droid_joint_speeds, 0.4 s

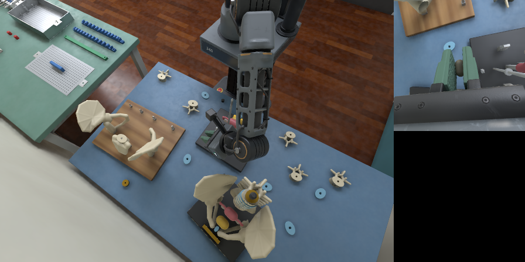R joints -38 57 73 -37 82 -39, 510 214 243, 5 -72 -70, -100 -6 -1, 13. Torso joints 582. Base. Camera 696 382 868, -26 -31 -91, -65 76 -7

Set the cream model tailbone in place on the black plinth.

[-0.23, 0.58, -0.23, -0.12, 0.08, 0.33, 1.00, 0.000, 0.000, 0.000, 0.000]
